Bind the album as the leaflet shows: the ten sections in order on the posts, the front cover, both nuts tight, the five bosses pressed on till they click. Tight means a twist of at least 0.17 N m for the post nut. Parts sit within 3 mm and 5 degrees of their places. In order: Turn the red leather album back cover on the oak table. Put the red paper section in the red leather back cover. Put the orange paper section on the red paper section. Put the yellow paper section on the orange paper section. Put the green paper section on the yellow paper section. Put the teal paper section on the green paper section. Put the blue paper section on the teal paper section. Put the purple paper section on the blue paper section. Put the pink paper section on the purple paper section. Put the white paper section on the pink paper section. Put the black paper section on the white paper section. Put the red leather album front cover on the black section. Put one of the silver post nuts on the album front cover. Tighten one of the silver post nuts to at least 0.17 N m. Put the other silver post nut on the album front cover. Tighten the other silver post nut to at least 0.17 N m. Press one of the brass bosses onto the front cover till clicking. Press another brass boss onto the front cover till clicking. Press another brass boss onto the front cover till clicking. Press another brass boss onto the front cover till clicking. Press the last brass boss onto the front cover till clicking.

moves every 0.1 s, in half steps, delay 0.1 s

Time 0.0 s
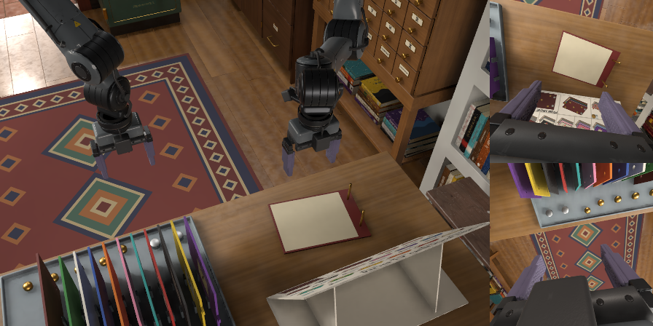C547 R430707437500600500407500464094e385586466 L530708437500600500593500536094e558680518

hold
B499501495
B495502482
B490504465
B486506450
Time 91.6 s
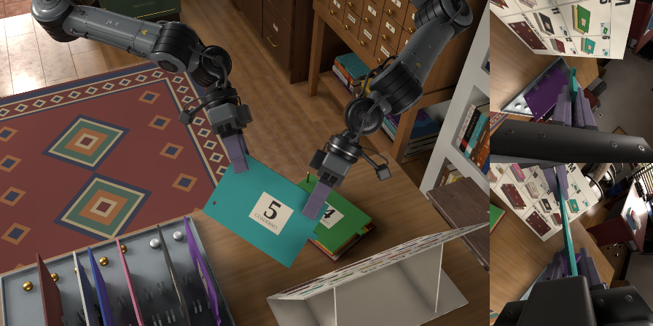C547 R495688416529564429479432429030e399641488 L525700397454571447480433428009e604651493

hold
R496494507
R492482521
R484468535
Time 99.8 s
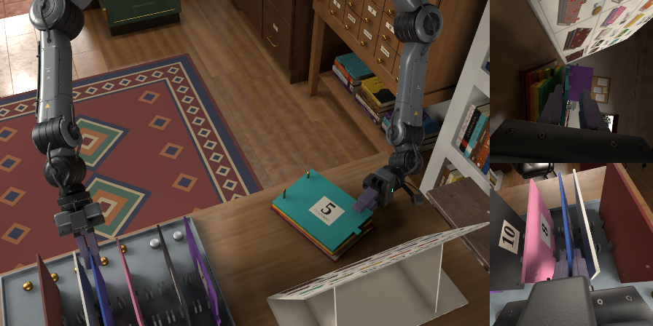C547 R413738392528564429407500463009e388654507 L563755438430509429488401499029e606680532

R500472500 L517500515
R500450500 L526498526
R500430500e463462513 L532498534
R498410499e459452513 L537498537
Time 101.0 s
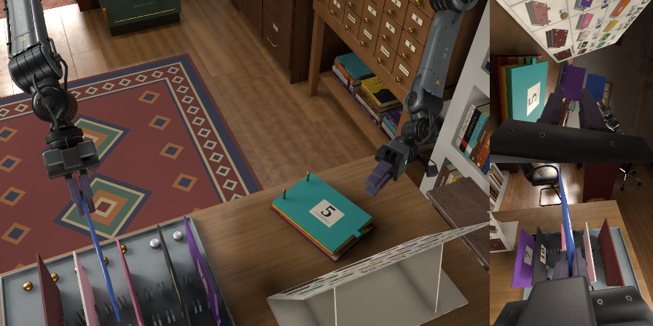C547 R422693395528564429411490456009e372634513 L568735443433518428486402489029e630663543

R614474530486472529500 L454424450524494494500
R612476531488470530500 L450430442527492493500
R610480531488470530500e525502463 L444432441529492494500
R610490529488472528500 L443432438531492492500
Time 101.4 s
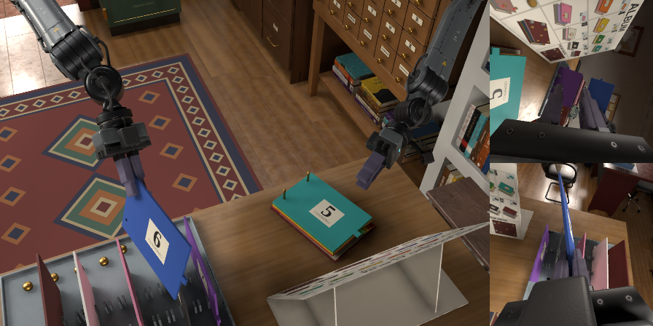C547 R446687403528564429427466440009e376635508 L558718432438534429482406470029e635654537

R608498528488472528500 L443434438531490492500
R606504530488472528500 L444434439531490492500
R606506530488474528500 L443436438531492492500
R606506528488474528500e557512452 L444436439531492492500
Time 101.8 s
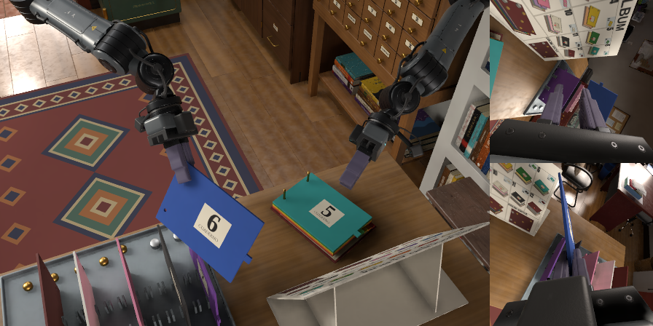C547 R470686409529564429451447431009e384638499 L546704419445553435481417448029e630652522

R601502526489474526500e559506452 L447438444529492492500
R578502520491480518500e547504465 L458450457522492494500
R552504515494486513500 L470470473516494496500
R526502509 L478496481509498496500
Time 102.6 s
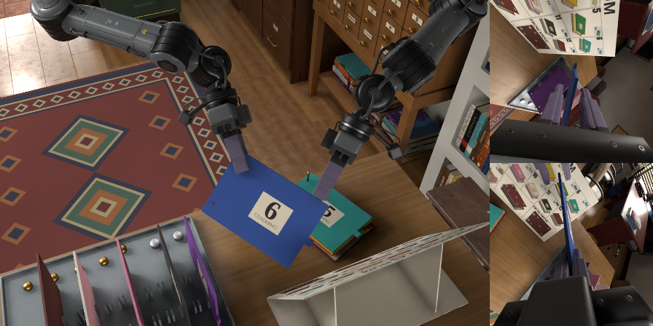C547 R495688416530564429479432430009e398640488 L529695400454571447480433428029e608649494

L483528479
L493514490
hold
hold
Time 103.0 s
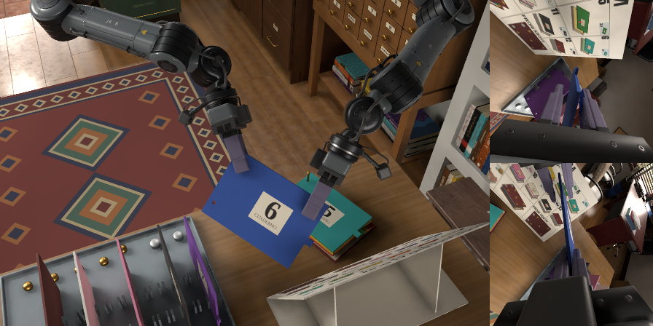C547 R495688416530564429479432430009e398640488 L525700396454571447480433428029e604650492

hold
R500500500500500500500 L500500500500500500471
hold
hold
hold
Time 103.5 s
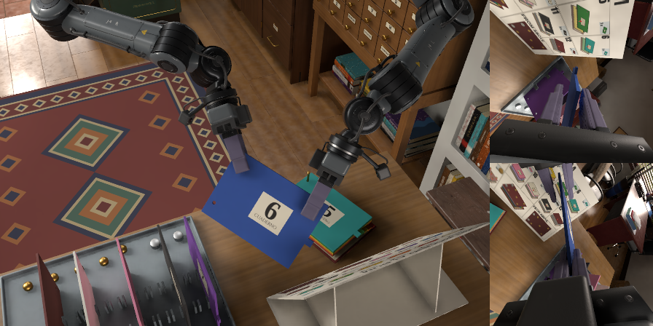C547 R495688416530564429480432429009e398640488 L525700397454571447480433428029e604650492

hold
hold
hold
hold
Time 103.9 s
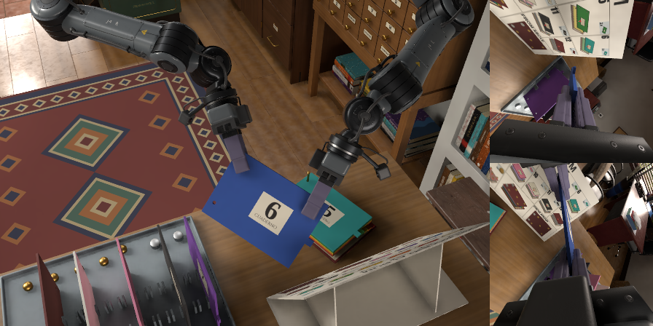C547 R495688416530565430480432429009e398640488 L525700396454571447480433428009e604650492

hold
hold
R500498500500500500521
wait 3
L501498498
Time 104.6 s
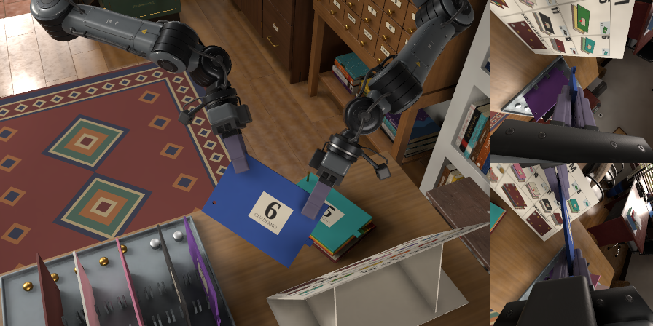C547 R495688416530565430480432429019e398640488 L525700397454571447480433428009e604650492

hold
R496494505
R491484518
R484468535
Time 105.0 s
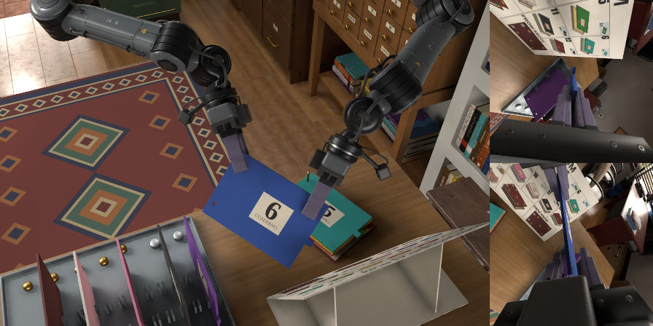C547 R494687417530565430480432429030e397640488 L525700396454571447480433428009e604650492

R479454552
R479454552 L500500500
R483466537500502500500
R492482521 L507506506497500503500
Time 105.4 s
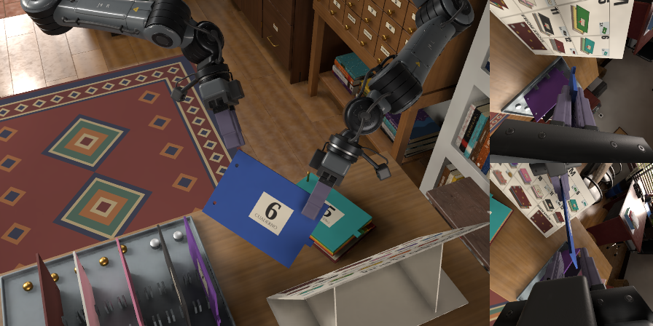C547 R490679426530564430480432429030e393637491 L525700396454571447480433428009e604650492

R497492512 L517516515492502506500
R500498508502502499500 L531532530483504508500
R498498508 L546546542474506509500
R500498508 L556556553470508512500
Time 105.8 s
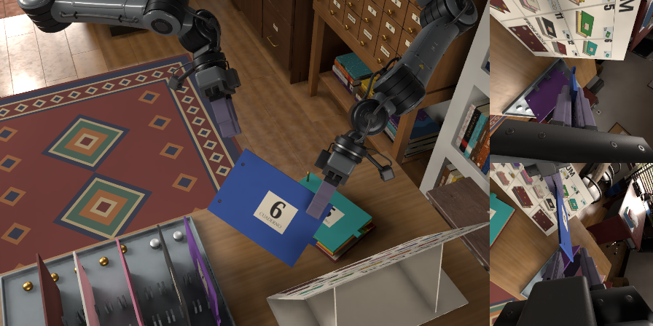C547 R489676429529565430479433429030e392637491 L529704400451566443481428433009e610653499

R498498508502500501500 L559558556467508514500
R498498506 L561558557465508515500
R498498506501502498500 L562558555465508515500
R500498508 L560560554465508513500
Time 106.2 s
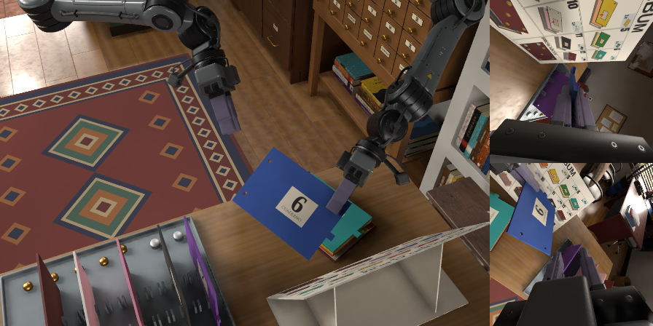C547 R489675431529565430478433429030e392636491 L541716412442546433485413453009e622660518

R498498506 L558560554467508514500
R498498506502500501500 L553558548470508512500
R498498506 L544556542474506511500
R504506509505504497500 L536554535478504511500
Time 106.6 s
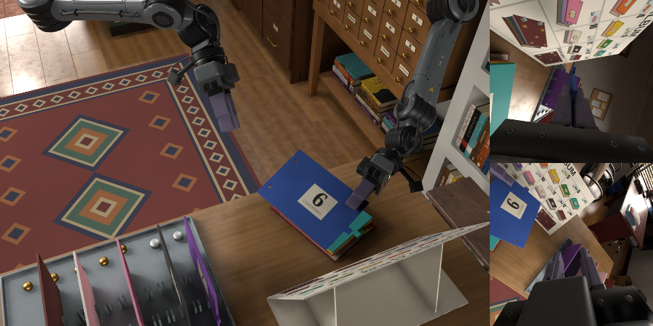C547 R488675433529566430477434428030e392636491 L554729423434522428492403477009e623666530

R508522517510508493500 L531552530481504507500
R513548527518514488500e518518495 L530550527484504506500
R523574536526522482500e526532495 L528550525485502508500
R529588544533528478500e531546500 L523544523488502507500
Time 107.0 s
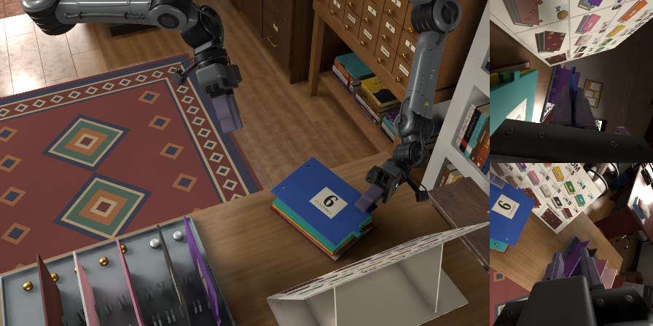C547 R491682437528571435467444424030e396641489 L563742431430506429498400494009e612676532

R531594546536530477500e531552509 L516532517491502504500
R531594544534528476500e524552517 L510518507493500502500
R531592544534528476500e521552521
R528578541531524480500e517544519
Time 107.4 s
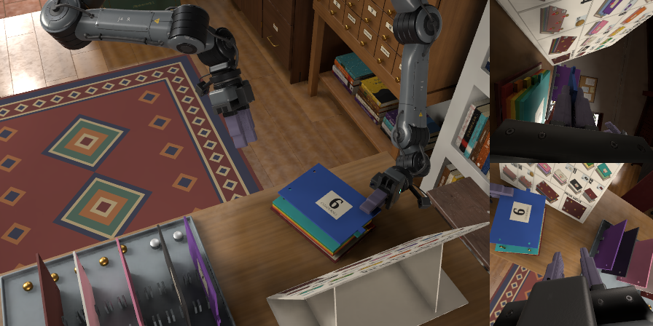C547 R497700446529580447445469423030e401649491 L566748434429499429500400501009e605680531

R522558531523518486500
R512534518513510491500 L500500500
R505514505
hold
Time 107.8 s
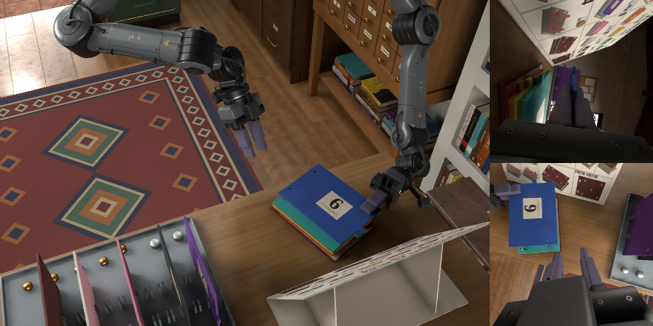C547 R502714453531585457431489428030e404657495 L566748434429499429500400501009e605680531

R500498500500500500500
hold
hold
R483500487497504497489 L494500507
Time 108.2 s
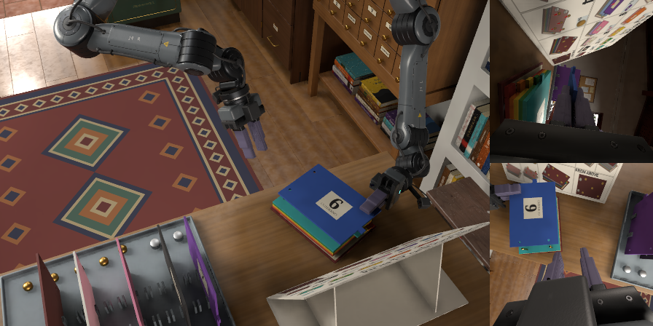C547 R502714453532585457431490428030e404657495 L566749434429499429501400501009e604680531

R462502471493510494500 L490502514
R437506457491518489500 L486506519
R420506444490522485500 L487506515
R410506435486524484500e430476551 L492502508
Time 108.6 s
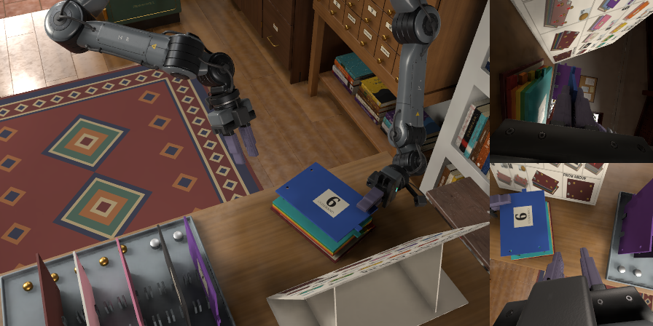C547 R494715447532582452425490434030e396656500 L564749437429499429500400501009e605680533

R411510433486524484500e441478548 L495502503
R417520439488524484500e455486543 L499502502
R423530447488522484500 L501504502
R429536451489520487500 L502508501
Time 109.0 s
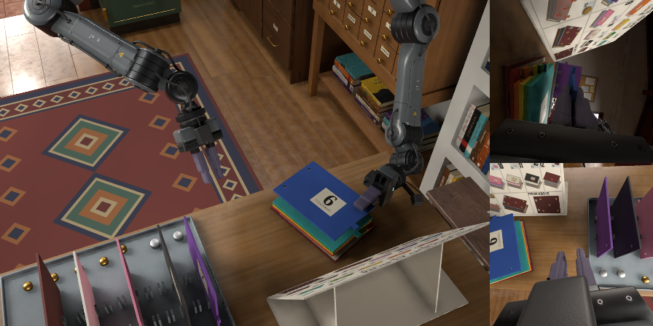C547 R475717433531573439414495450019e384652510 L563750438429499429501400501009e605681533

R434538454491518489500 L500508500
R450530463492514492500 L499508498
R467522478493510494500 L500510500
R484510489 L500510500
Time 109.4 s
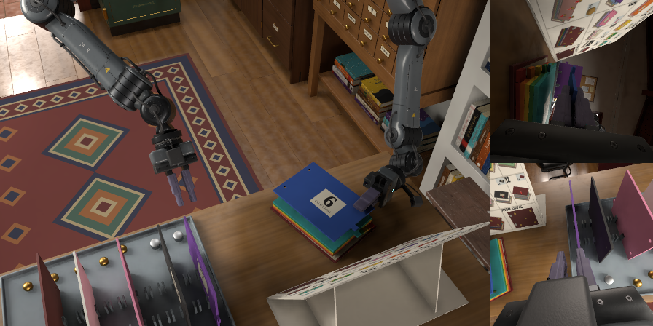C547 R460725423528565430407499462019e381653516 L563752438429499429501400500009e602682532

L500506500
R501500498
hold
hold
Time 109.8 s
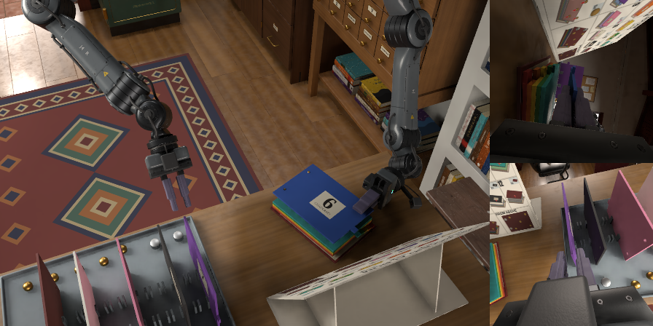C547 R459726422528564429407500464019e381654516 L563753438429499429501400500009e600682531

hold
R501508498
R504516495 L500502500499500496500
R508526488 L500502500498500491500
R508534477 L500502500497500489500
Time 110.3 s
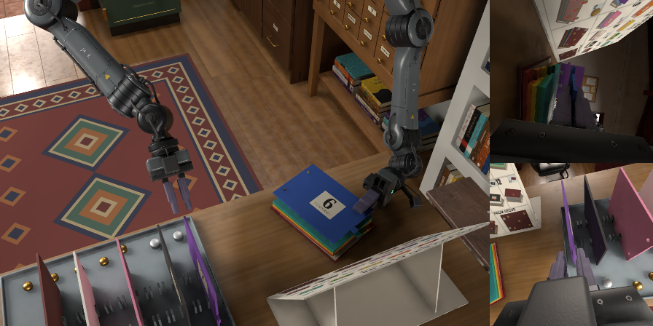C547 R460728421528564429407500464019e382655515 L563753438429500429500400500009e601682531

R511538468 L502504501496500486500
R513536462e535518472 L500504500494498486500
R513526468 L500504500496498486500
R508516479 L500500500498500493500
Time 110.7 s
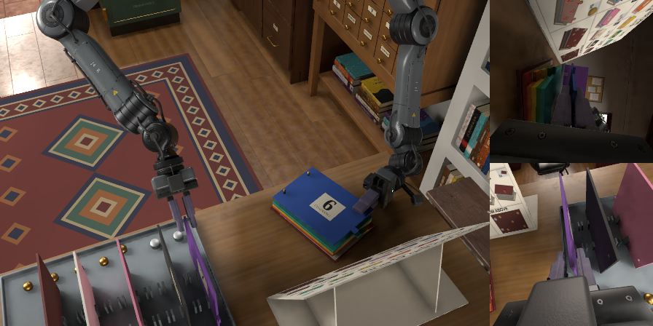C547 R462737414528564429407500463019e389659511 L563754438430504429491400503009e604681532

R503508490
L500500500500500500500
R500500500
hold
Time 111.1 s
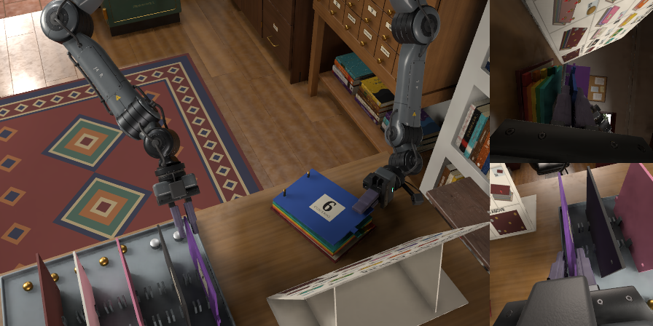C547 R463738412528564429407500464019e392660509 L563754438430505429489401503009e605680533

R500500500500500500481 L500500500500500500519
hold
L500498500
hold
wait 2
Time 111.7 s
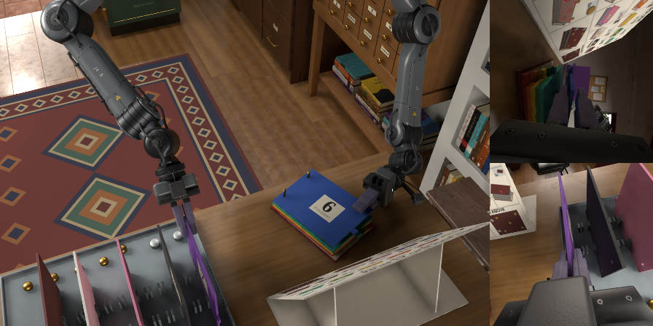C547 R463738412528564429407500464009e392660509 L563754438430506429489401503028e605680533

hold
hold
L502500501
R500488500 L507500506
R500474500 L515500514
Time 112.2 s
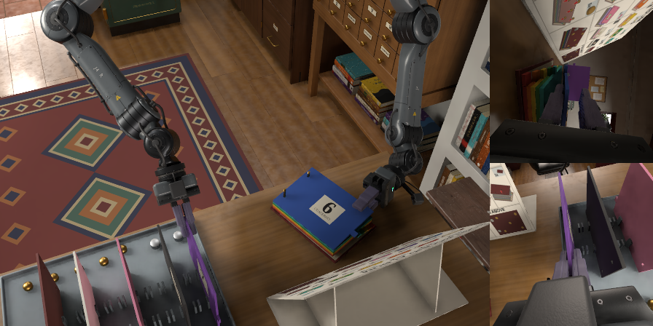C547 R463738412528565429407500464009e392660509 L563754438430505429489401503028e605680533

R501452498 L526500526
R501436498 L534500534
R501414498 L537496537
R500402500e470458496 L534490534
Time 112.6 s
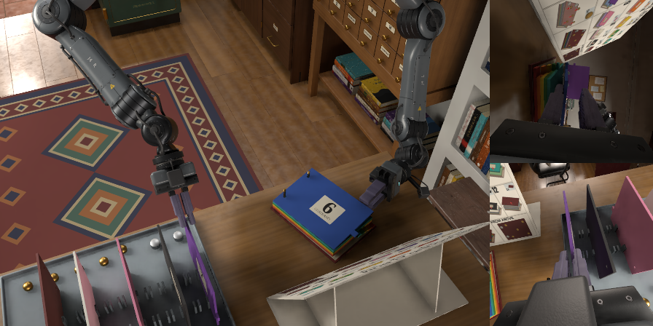C547 R463726412528564429407500464006e388657509 L569754444430506429489401503028e609679537

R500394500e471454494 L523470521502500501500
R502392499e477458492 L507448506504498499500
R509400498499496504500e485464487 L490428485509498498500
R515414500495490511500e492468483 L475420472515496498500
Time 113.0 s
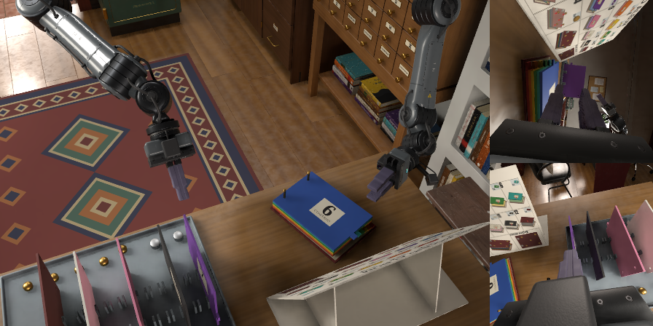C547 R464700412528564429407498463000e381646508 L572743447431509428488401499028e623670543

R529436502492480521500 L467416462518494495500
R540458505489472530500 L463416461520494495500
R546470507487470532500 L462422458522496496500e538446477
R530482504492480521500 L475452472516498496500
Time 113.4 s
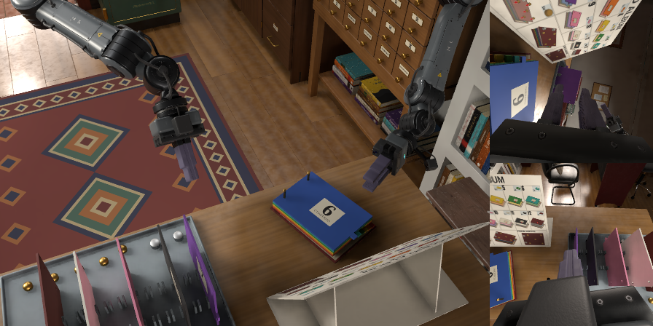C547 R470690413528564429416480449000e383643504 L565727439434520427486402485028e632661543

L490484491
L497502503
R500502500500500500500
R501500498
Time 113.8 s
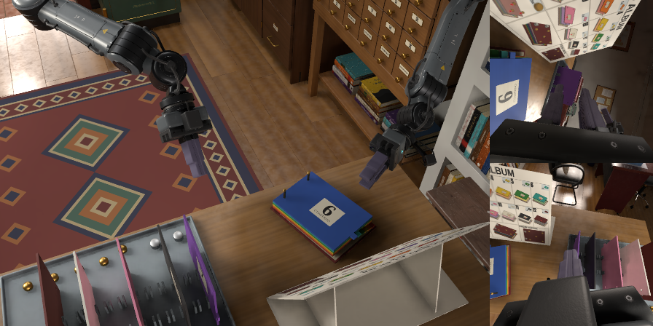C547 R473689414529564429421474445000e384642501 L563723437435525428484403480028e635656540

hold
hold
R493518504501504496519 L492490492504498499500
R485540510502506492500 L481478480511496497500
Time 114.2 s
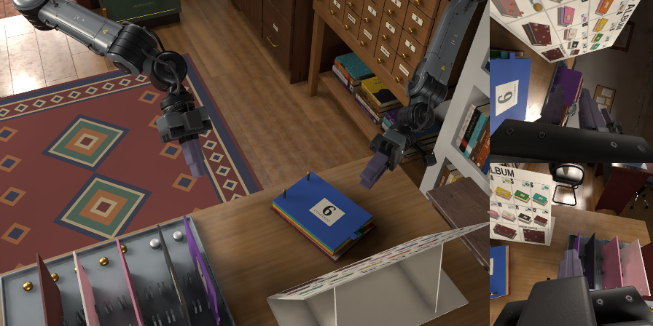C547 R473689413529564429420474445000e384642501 L563723437435525428484403480028e634656540

R476566518505510489500 L468462466518496497500
R469582522506516485500 L461452456522494496500
R466592526505518483500 L456446450525492492500
R464592525505516483500e490522537 L452446449525492492500
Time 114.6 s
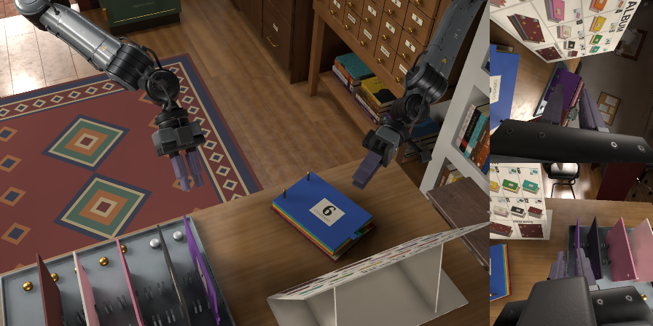C547 R467705417528564429413484452019e382646507 L555714429439537430483407466028e635654535

R466586524504514485500 L452444449527492493500
R470576519504514487500 L452446449527494493500
R479560517505512489500 L454446450527494493500
R484538512504508493500 L454448450527492493500
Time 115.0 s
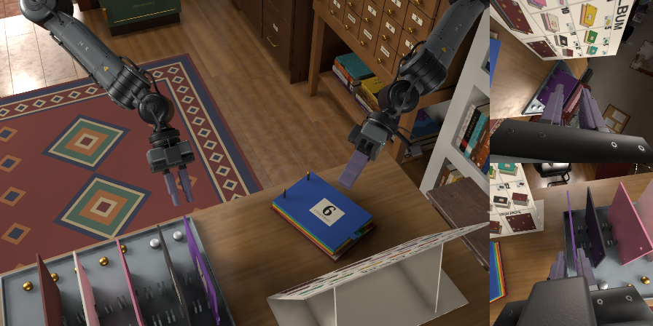C547 R460724423527564428407497463019e381653516 L544701416446555436480418445028e629651518

R491516504 L452446449527492493500
R498506501 L455450454527492493500
L465460463521494493500
L475474476514496496500
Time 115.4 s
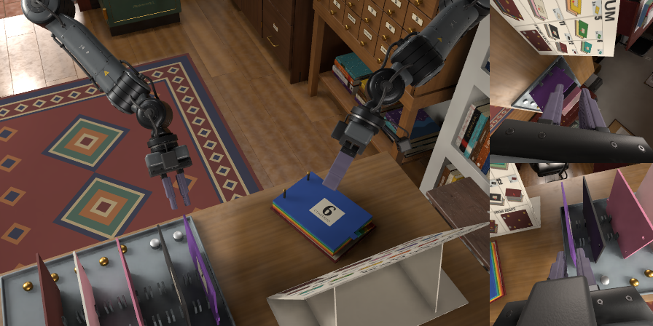C547 R459726423527564428407498464019e381653516 L534690406453569445480431431028e617647501

L488488490509498498500
L497496497
hold
hold
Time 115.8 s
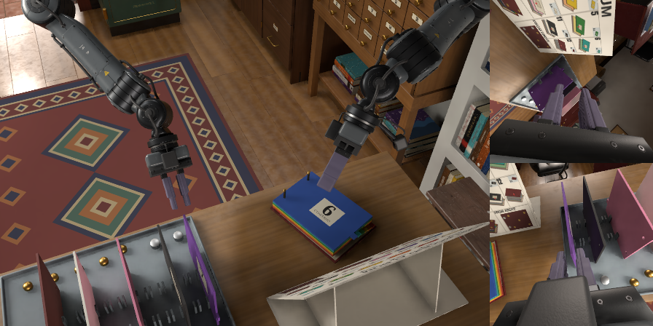C547 R459726423527564428407498464019e381653516 L533689405454571447481433428028e615646497

R501506498
R504516493501500498500
R508526486
R511532476
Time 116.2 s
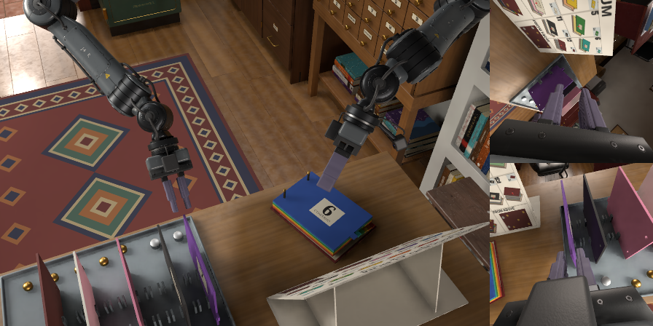C547 R459729422527564428407499464019e382654516 L533689405454571447480433428028e615646497

R513536468
R514536464
R512528470
R508518479e519506483
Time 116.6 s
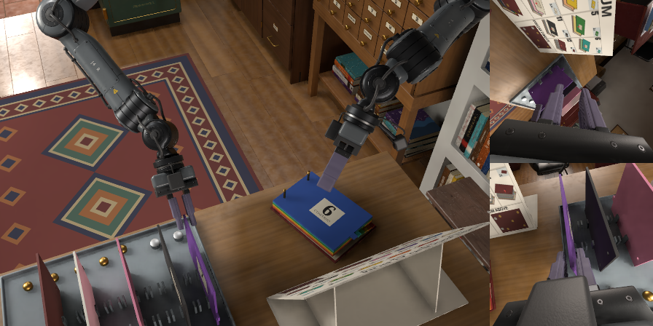C547 R462737415527564428407499464019e390660511 L533689405454571447480433428028e615646497

R503510490501500498500
hold
hold
hold
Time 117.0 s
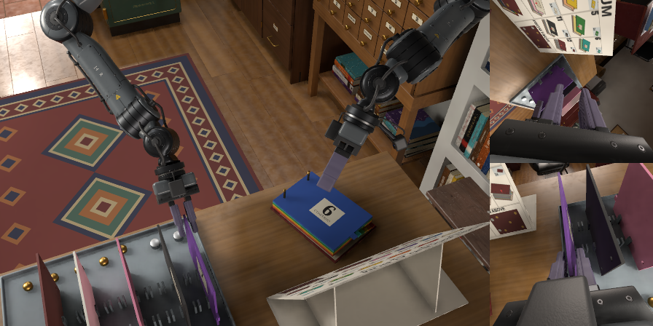C547 R463738413528564428407500464019e391660510 L533689405454571447480433428028e615646497

R500498500500500500481 L500500500500500500512
L500500500
R500500500
hold
hold
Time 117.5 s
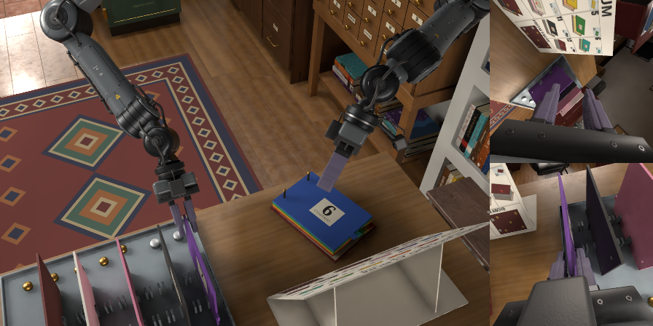C547 R463738413528564428407500464010e391660510 L533689405454571447480433428040e615646497

hold
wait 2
R500498500
R500488500
R501474498
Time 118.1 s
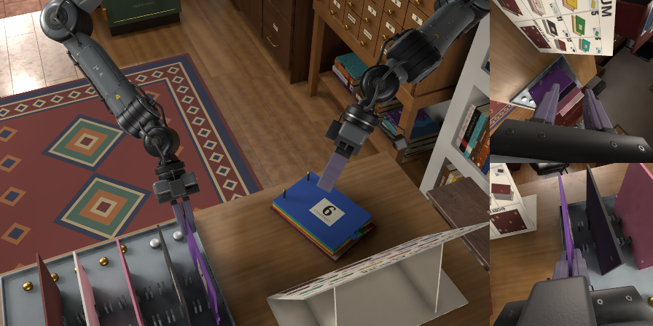C547 R463738414528564429407500464009e391660510 L533689405454571447480433428040e615646497

R501452498
R501432498
R501414496
R501402496e471460494
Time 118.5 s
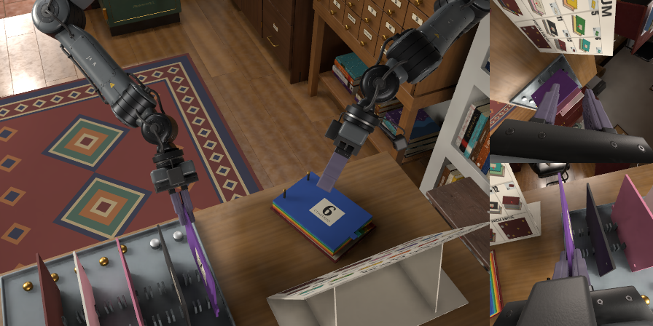C547 R463723413528564429407500464009e386655510 L533689405454571447480433428040e615646497

R502392494e471454492
R502390494498498501500e477458492
R507400496496494505500e485464487
R515414498495490509500e495470482
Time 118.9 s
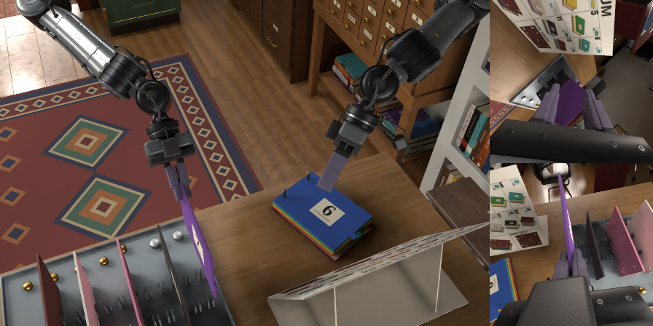C547 R463701413528564429407498462009e381646508 L533689405454571447480433428040e615646497

R531436502493482519500
R541456503488472530500
R548468505486468536500
R548470505486468536500
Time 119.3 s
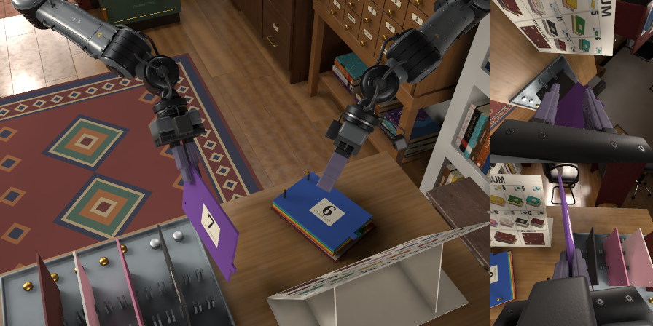C547 R470690413528564429416480449009e383643504 L533689405454571447480433428040e615646497

R551476504484466533500
R550486506484466535500
R550496506484468535500 L500500500
R553502504486466536500e533490466
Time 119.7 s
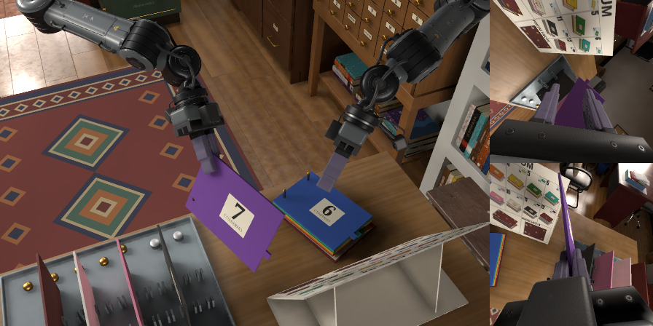C547 R483686415529564429444451433009e390641495 L533689405454571447480433428040e615646497

R551506504486466536500e534488466
R549506503486470534500e534490468 L499502498
R540506505489476524500 L494510492
R527502501491484516500 L486522484
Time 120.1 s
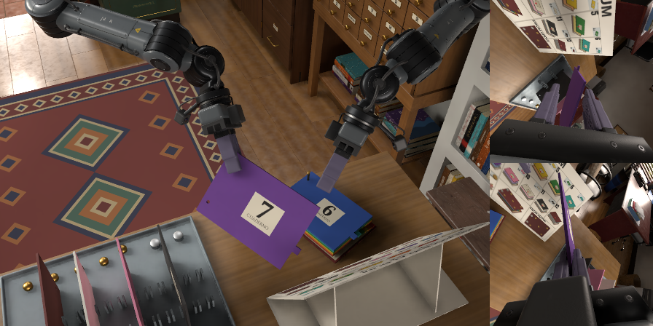C547 R492688415529564429472435429009e396639489 L532689405454571447480433428040e615646497

R512500501495492509500 L475536472
L470546467
L473540470
L481528478
